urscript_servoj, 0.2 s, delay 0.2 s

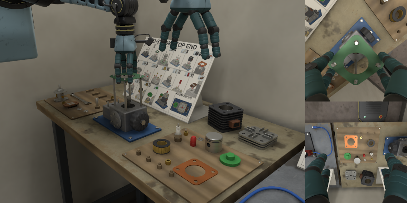R joints -18 137 19 122 -53 65 128, 397 -260 313, 0 0 -100, 0 100 0, 112, tips 19 -66 131, 19 66 131, -19 66 131, -19 -66 131. L joints 90 26 -100 100 -92 80 -60, 440 45 183, 0 -1 -100, -70 -71 0, 88, tips 19 52 131, 19 -52 131, -19 -52 131, -19 52 132. Torso joints 840. Base. Camera -68 -682 412, 61 71 -34, 76 -65 0
servoj([-0.3115, 2.3841, 0.3324, 2.1224, -0.9182, 1.1276, 2.2420]) # right
rq_move(0) # right
set_thumb([0.019, -0.066, 0.131]) # right
set_index([0.019, 0.066, 0.131]) # right
set_middle([-0.019, 0.066, 0.131]) # right
set_ring([-0.019, -0.066, 0.131]) # right
servoj([1.5649, 0.4452, -1.7382, 1.7458, -1.6105, 1.3937, -1.0436]) # left
rq_move(55) # left
set_thumb([0.019, 0.052, 0.131]) # left
set_index([0.019, -0.052, 0.131]) # left
set_middle([-0.019, -0.052, 0.131]) # left
set_ring([-0.019, 0.052, 0.132]) # left
set_torso([0.840])
set_base([0.000, 0.000, 0.0000])

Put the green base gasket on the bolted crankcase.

servoj([-0.3124, 2.3844, 0.3330, 2.1216, -0.9179, 1.1277, 2.2418]) # right
servoj([1.5320, 0.4368, -1.7610, 1.7262, -1.6426, 1.3612, -1.0481]) # left
rq_move(88) # left
set_thumb([0.019, 0.047, 0.132]) # left
set_index([0.020, -0.043, 0.132]) # left
set_middle([-0.018, -0.043, 0.132]) # left
set_ring([-0.018, 0.044, 0.132]) # left
